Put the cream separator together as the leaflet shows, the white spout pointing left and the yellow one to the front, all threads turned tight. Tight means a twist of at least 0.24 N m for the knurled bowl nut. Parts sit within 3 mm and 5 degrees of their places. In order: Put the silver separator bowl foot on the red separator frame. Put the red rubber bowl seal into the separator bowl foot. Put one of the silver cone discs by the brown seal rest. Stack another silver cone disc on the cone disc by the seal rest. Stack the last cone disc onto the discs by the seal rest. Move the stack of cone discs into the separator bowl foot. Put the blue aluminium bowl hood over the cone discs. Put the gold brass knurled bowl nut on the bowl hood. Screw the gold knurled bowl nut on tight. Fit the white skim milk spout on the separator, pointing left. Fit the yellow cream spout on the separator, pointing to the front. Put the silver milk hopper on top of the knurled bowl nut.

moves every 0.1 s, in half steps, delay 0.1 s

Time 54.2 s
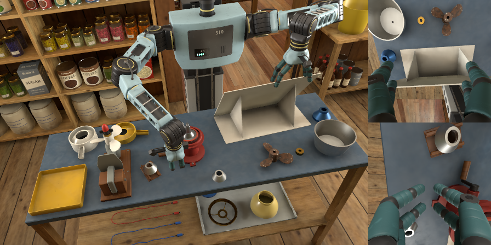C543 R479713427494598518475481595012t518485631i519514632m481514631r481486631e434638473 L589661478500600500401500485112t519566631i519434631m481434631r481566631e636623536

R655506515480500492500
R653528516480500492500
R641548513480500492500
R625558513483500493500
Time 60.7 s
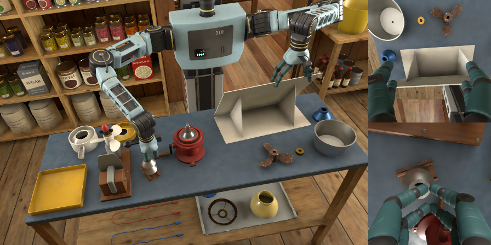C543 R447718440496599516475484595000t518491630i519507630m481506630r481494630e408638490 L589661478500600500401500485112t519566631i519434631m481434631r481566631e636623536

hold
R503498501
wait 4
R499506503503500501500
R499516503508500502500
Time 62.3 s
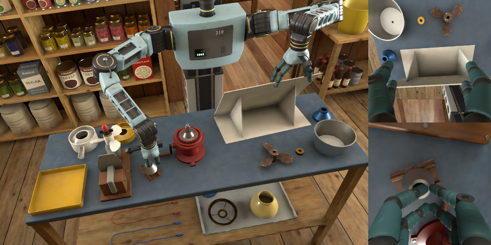C543 R447726440495598520475480595000t518491630i519507630m481506630r481494630e411641487 L589661478500600500401500485112t519566631i519434631m481434631r481566631e636623536

Rt500504498i500493497m500493497r500507497
R500498504t500501499i500498499m500498499r500502499
R500496504t500499500i500501500m500501500r500499500
R500494504t500497500i500503500m500503500r500497500
R499490503t500496500i500504500m500504500r500496500
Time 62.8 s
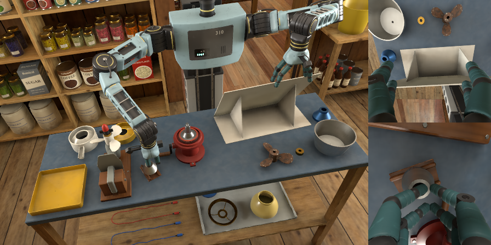C543 R447726440495598519475480595003t518489630i519509630m481508630r481493630e410640487 L589661478500600500401500485112t519566631i519434631m481434631r481566631e636623536

R499486503t500497500
R499478503t500499500i500504500m500505500r500495500
R499470503t500500501r500496501
R499476503t500499501i500503501m500504501r500496501
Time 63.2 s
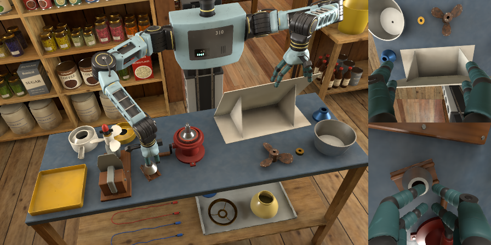C543 R447723440495598519475480595010t518486630i519513630m481512630r481488630e409639488 L589661478500600500401500485112t519566631i519434631m481434631r481566631e636623536

R501486502
hold
hold
hold
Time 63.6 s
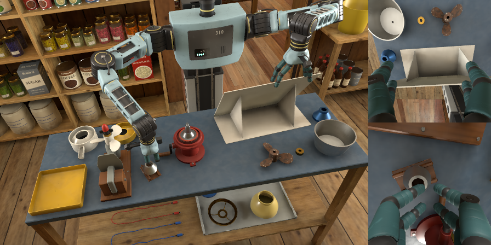C543 R447721440495598519475480595012t518485631i519514631m481514631r481486631e409639488 L589661478500600500401500485112t519566631i519434631m481434631r481566631e636623536

hold
R498498501498484496500t500488500i500512500m500512500r500488500
R498498496498464492500t500477500i500524500m500524500r500476500e502494499
R498496492496438488500t500478500r500477500
R498496488496418484500
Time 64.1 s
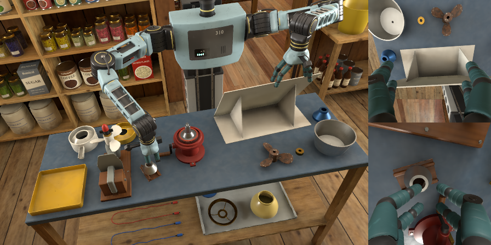C543 R447721440495598518463481591040t518471631i519527632m481527632r481473632e409638488 L589661478500600500401500485112t519566631i519434631m481434631r481566631e636623536

R500494487495402482500
R497496486492392481500
R499494485491386482500
R498494483492384484500
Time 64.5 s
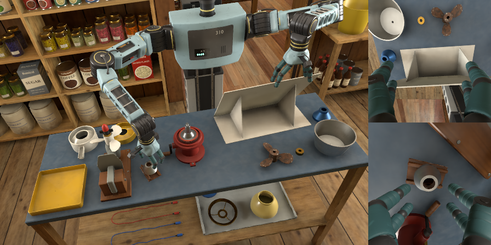C543 R447720437496599513423488563059t518462631i519538631m481538631r481462631e408639489 L589661478500600500401500485112t519566631i519434631m481434631r481566631e636623536

R498494483491382487500e496500505
R496496484490384490500e496496505
R499496485490392490500
R498496488492404493500
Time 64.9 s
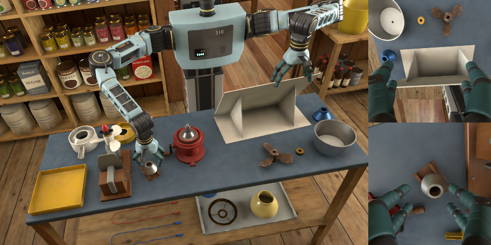C543 R447720434498600506400498500060t518462631i519538631m481538631r481462631e407639490 L589661478500600500401500485112t519566631i519434631m481434631r481566631e636623536

R500496491493426495500
R499496494494446497500
R499498498495470498500
R500498500497486499500
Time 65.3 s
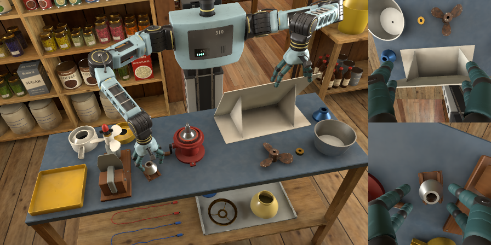C543 R447719432500600501412500453060t518462631i519538631m481538631r481462631e406639491 L589661478500600500401500485112t519566631i519434631m481434631r481566631e636623536

hold
hold
hold
R498520501
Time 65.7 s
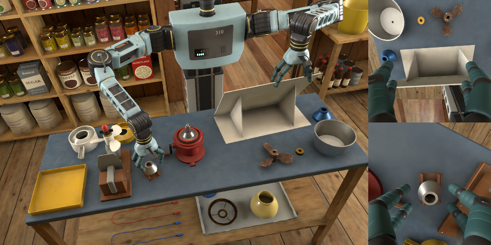C543 R447719431500600500415500448060t518462631i519538631m481538631r481462631e406639492 L589661478500600500401500485112t519566631i519434631m481434631r481566631e636623536

R498542501
R498562501
R498568501
R499560503
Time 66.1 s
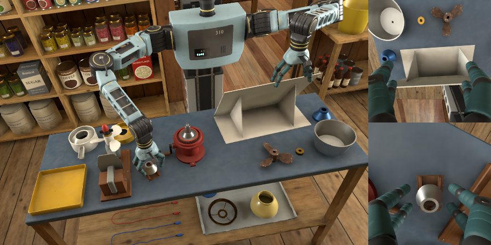C543 R446726431500600500415500448060t518462631i519538631m481538631r481462631e407641490 L589661478500600500401500485112t519566631i519434631m481434631r481566631e636623536

R499546503
R499526503
hold
hold
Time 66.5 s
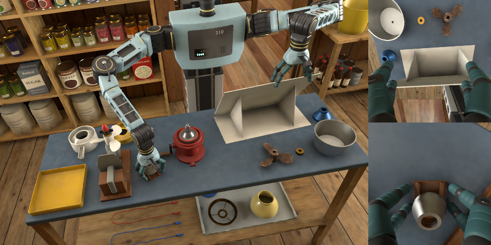C543 R446734431500600500415500448060t518462631i519538631m481538631r481462631e409644489 L589661478500600500401500485112t519566631i519434631m481434631r481566631e636623536

hold
Rm500496500r500504500
hold
hold
Rr500503500
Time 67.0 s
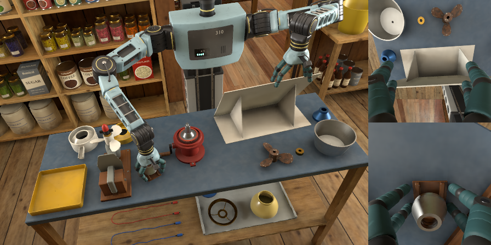C543 R446734431500600500415500448060t518462631i519538631m481536631r481464631e409644489 L589661478500600500401500485112t519566631i519434631m481434631r481566631e636623536

Rm500496500r500505500
Rm500495499r500506499
Rm500493499r500508498
Rm500492499r500508498
Rm500491499r500509498
Rm500490499
hold
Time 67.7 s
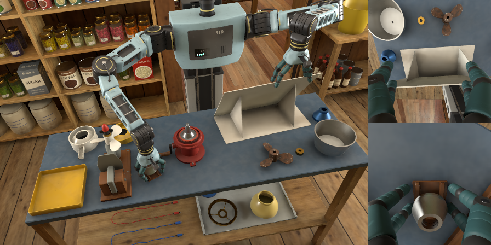C543 R446734431500600500415500448060t518462631i519538631m481535631r481466631e409644489 L589661478500600500401500485112t519566631i519434631m481434631r481566631e636623536

hold
R502474504
R505446504
R521412514e490464510 Le499498498
R540388524
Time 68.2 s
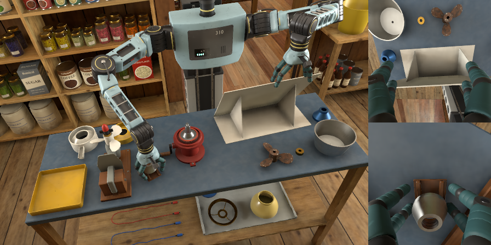C543 R446731431500600500415500448060t518462631i519538631m481535631r481466630e408643490 L589661478500600500401500485112t519566631i519434631m481434631r481566631e636623536

R563376537
R578372545
R585372550
R589374552
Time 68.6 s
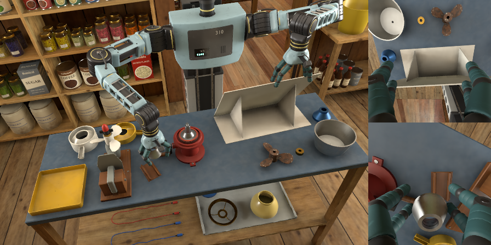C543 R457709437500600499415500448060t518462631i519538631m481535631r481466630e406634492 L589661478500600500401500485112t519566631i519434631m481434631r481566631e636623536

R594380554e530454480
R600394560503500501500e539448475
R606432563
R606476563
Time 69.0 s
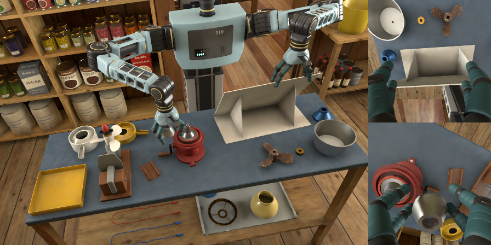C543 R471691444500600499415499448060t518462631i519538631m481535631r481465630e409629490 L589661478500600500401500485112t519566631i519434631m481434631r481566631e636623536

R590506554
R566516539
R538512525
hold
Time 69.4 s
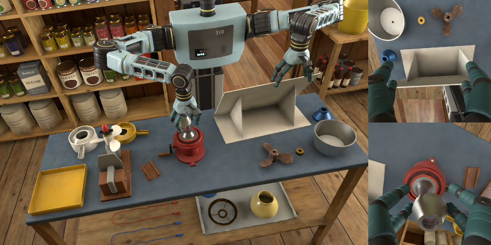C543 R487689453499600500415499448060t518462631i519538631m481535631r481465630e417625484 L589661478500600500401500485112t519566631i519434631m481434631r481566631e636623536

hold
hold
hold
hold
R499510503
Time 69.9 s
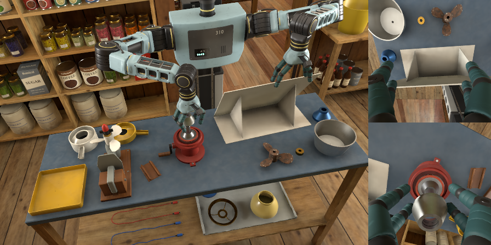C543 R489690455500600500415500448060t518462631i519538631m481535631r481465630e419625483 L589661478500600500401500485112t519566631i519434631m481434631r481566631e636623536

R497524504499500503500
R497544504
R496558502
R498562501
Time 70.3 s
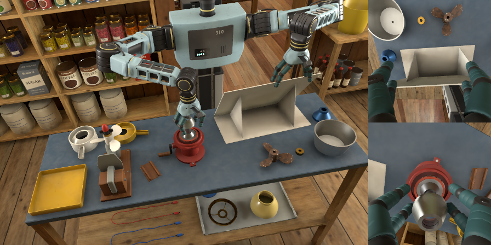C543 R489696455498600500415499448060t518462631i519538631m481535631r481465630e419628482 L589661478500600500401500485112t519566631i519434631m481434631r481566631e636623536

R497560504
R499546503
R499534503
R499518503
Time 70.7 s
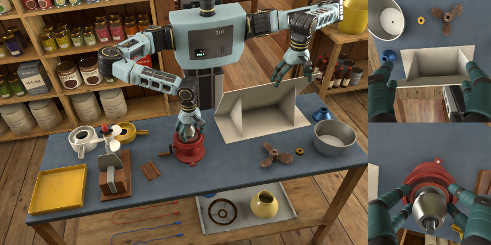C543 R489704455498600500415499448060t518462631i519538631m481535631r481466630e420631481 L589661478500600500401500485112t519566631i519434631m481434631r481566631e636623536

R499508503
hold
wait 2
Rm500507500r500493500
Rm500511500r500489500
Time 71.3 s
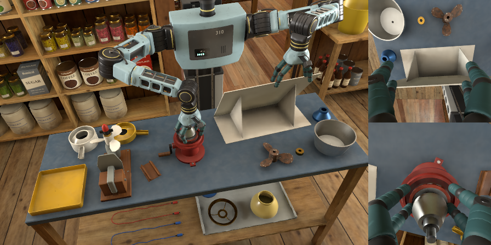C543 R489706455499600500415499448060t518462631i519538631m481535631r481466630e420632481 L589661478500600500401500485112t519566631i519434631m481434631r481566631e636623536

Rm500515499r500486499
Rm500506500r500493500
Rm500498500r500501500
Rm500494500r500505501
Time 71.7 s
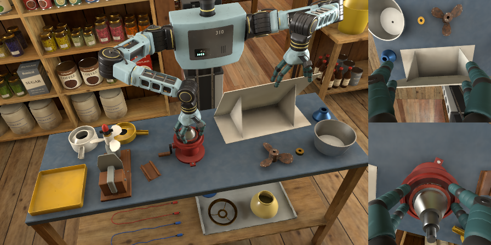C543 R489706455499600500415499448060t518462631i519538631m481546631r481454630e420632481 L589661478500600500401500485112t519566631i519434631m481434631r481566631e636623536

Rr500505501
Rm500497500
Rr500502500
hold
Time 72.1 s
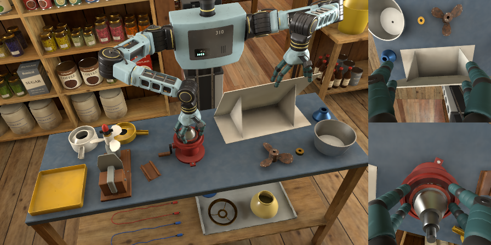C543 R489706455499600500415499448060t518462631i519538631m481540631r481460631e420632481 L589661478500600500401500485112t519566631i519434631m481434631r481566631e636623536

Rm500499500
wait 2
R498474501 L520500512500488500500t500488500i500512500m500512500r500488500
R498444501e497474506 L544502522500476500500
R496404502e493458513 L577504538500458500500t500489500i500511500m500511500r500489500
R487382505 L602506552500446500500t500489499i500510499m500510499r500490499
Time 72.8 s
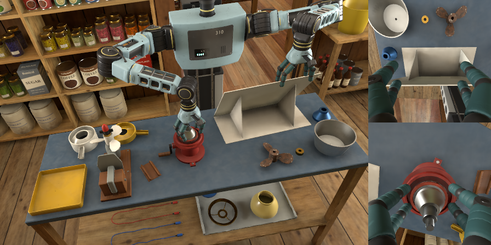C543 R489698454499600500415499448060t518462631i519538631m481540631r481460631e419628482 L595662481500600500403500474094t519555631i519445631m481445631r481555631e638626542

R448386509 L622508559500434500500t500489500i500511500m500511500r500489500
R405406512 L631510564499428498500t500489500i500511500m500511500r500489500
R365436515 L631522564501426497500t500488500i500512500m500512500r500488500
R344456517 L627538564501428497500t500488500i500512500m500511500r500488500
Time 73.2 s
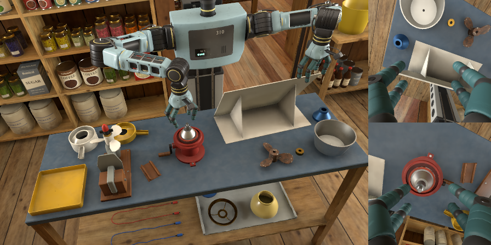C543 R479683456499600499415499448060t518462631i519538631m481540631r481460631e412625488 L615663489499600499418499443073t519543631i519455631m481455631r481545631e641634554

R336468519 L614566557504436498500t500488500i500511500m500511500r500489500
R336472519 L599594549501446497500t500494500i500512500m500512500r500488500
R338472519 L578618540501458497500t500495500i500505500m500505500r500495500e482548564
R338472519 L562634531501466497500t500496500i500505500m500505500r500495500e482542555
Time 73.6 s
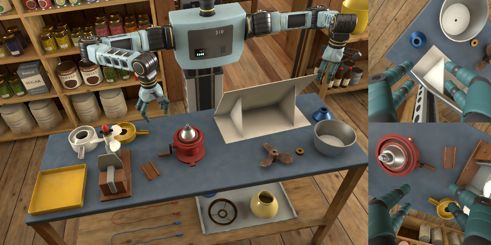C543 R452677459500600499415500448060t518462631i519538631m481540631r481460631e396631506 L634675498499600500444499417048t519532631i519467631m481467631r481533631e640644569

R336472519 L546644523501474497500t500496499i500504499m500504499r500496499e483532545
R336476519503502501500 L534646518501480497500t500490498i500515497m500516497r500485497e487520534
R344478517 L527638517499484498500t500496499i500505499m500505499r500495499e490512524
R357484517 L524626515499486498500t500501500i500499500m500499500r500501500e494506514
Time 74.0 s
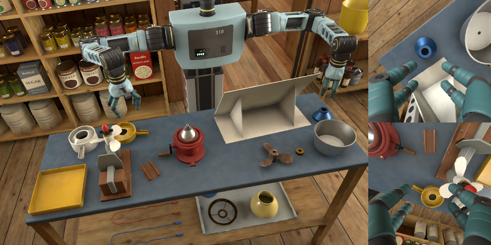C543 R422671462501600499414501448060t518462631i519538631m481540631r481460631e388641527 L642702502499600501458500409030t519523630i519477630m481477630r481523630e637650578

R386488515 L520600512499490498500t500505501
R416492513 L514572509498492496500i500496501m500496501r500504501
R452496508 L507542505
R475498504
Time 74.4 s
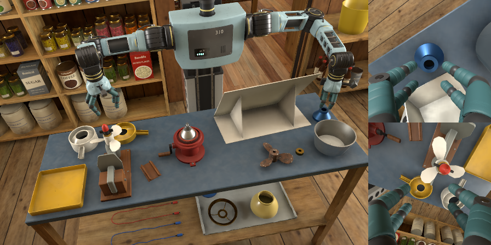C543 R406670464501600500414501448060t518462631i519538631m481540631r481460631e387644533 L645716503500600500463500407040t519528631i519472631m481472631r481528631e637650578

hold
L501500502
hold
hold
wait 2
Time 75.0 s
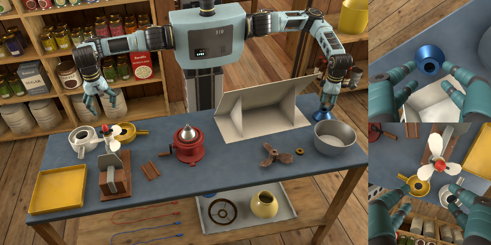C543 R405670464500600500414500449060t518462631i519538631m481540631r481460631e387644533 L645717503500600500463500407040t519528631i519472631m481472631r481528631e637650578

L501500502
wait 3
L499520503
L499540503e506484490
L499550503e508480485
L499544503e508480485
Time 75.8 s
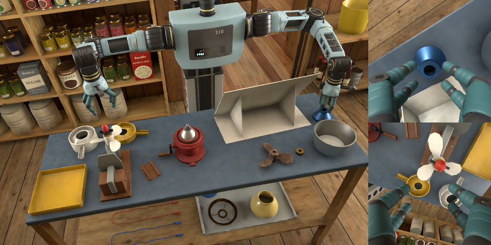C543 R405670464500600500414500449060t518462631i519538631m481540631r481460631e387644533 L645721503500600500463500407040t519528631i519472631m481472631r481528631e637649578

L499528503
hold
hold
hold
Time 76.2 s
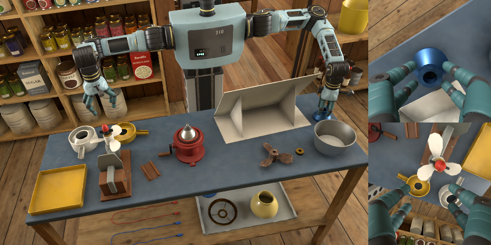C543 R405670464500600500414500449060t518462631i519538631m481540631r481460631e387644533 L645726503500600500463500407040t519528631i519472631m481472631r481528631e638647576

Lt500495500i500505500m500505500r500495500
hold
Lm500505500
Lt500496500i500505500m500505500r500495500
Lt500496500i500505500m500505500r500495500
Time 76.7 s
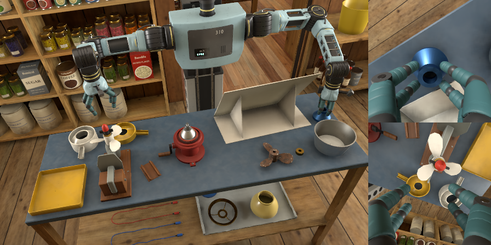C543 R405670464500600500414500449060t518462631i519538631m481540631r481460631e387644533 L645726503500600500463500407031t519523631i519477631m481477631r481523631e638647576

Lt500496500m500505500
Lt500496500i500505500m500505500r500495500
Lt500496500i500505500m500505500r500495500
Lt500499500i500501500m500501500r500499500
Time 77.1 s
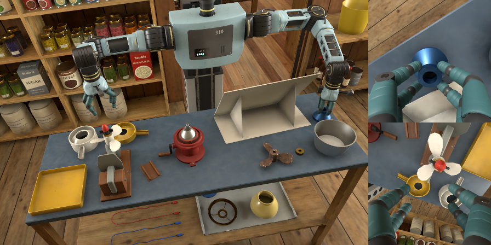C543 R405670464500600500414500449060t518462631i519538631m481540631r481460631e387644533 L645726503500600500463500407023t519519631i519481631m481481631r481519631e638647576

Lt500496498i500507497m500507497r500493497
Lt500492497i500513495m500513495r500487495
Lt500490496i500516493m500516493r500484493
Lr500486495
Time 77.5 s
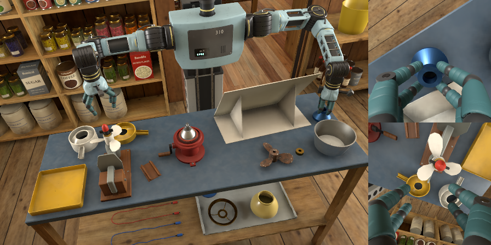C543 R405670464500600500414500449060t518462631i519538631m481540631r481460631e387644533 L645726503500600500463500407019t519518630i519483631m481483631r481517630e638647576

Li500514495
Lm500513495
hold
hold
L500476500
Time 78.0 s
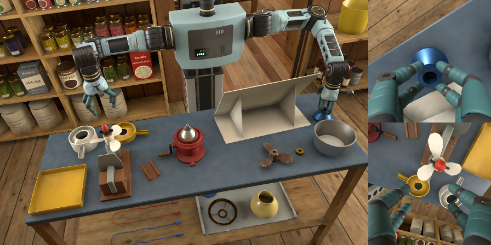C543 R405670464500600500414500449060t518462631i519538631m481540631r481460631e387644533 L645726503500600500463500407018t519517630i519483630m481484630r481517630e638647576

L502448499
L504412491
L508386480501500502500
L510372459
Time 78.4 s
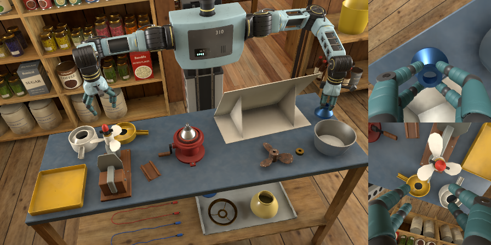C543 R405670464500600500414500449060t518462631i519538631m481540631r481460631e387644533 L646717502500600500463500407018t519517630i519483630m481484630r481517630e638647577

L506372438
L490386413
L467404395
L430426399
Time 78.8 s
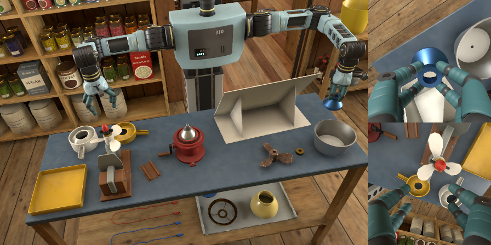C543 R405670464500600500414500449060t518462631i519538631m481540631r481460631e387644533 L646696491499600500463500407018t519517630i519483630m481484630r481517630e640644569

L397446417
L370464440
L356474455e495470430
L350480462e492466430
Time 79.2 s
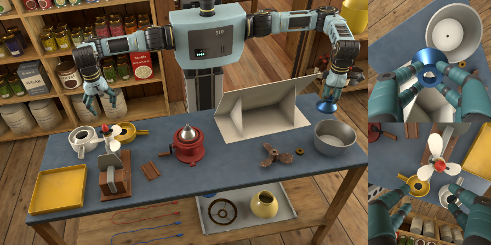C543 R405670464500600500414500449060t518462631i519538631m481540631r481460631e387644533 L628687477500600501463501407018t519517630i519483630m481484630r481517630e641638553

L350482465498500501500e485460422
L350482465e478460412
L350482465
L349484467
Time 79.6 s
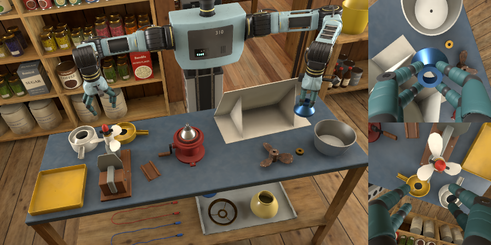C543 R405670464500600500414500449060t518462631i519538631m481540631r481460631e387644533 L599684469501600500463501407018t519517630i519483630m481484630r481517630e638630536

L347484468
L347484468
L347486468
L348488470e417470399
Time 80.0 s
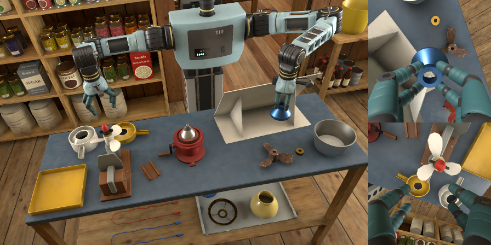C543 R405670464500600500414500449060t518462631i519538631m481540631r481460631e387644533 L577681464501600500463501407018t519517630i519483630m481484630r481517630e631626522

L348488470e406472405
R502498504 L348488470e396474411
L348486470
L347488473
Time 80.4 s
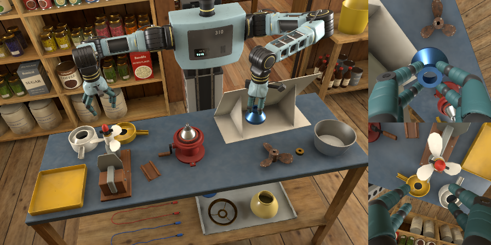C543 R405670464500600500414500449060t518462631i519538631m481540631r481460631e387644533 L551679459501600501463501407018t519517630i519483630m481484630r481517630e615621505

L346488480
L347492489
L346494500
L346498509
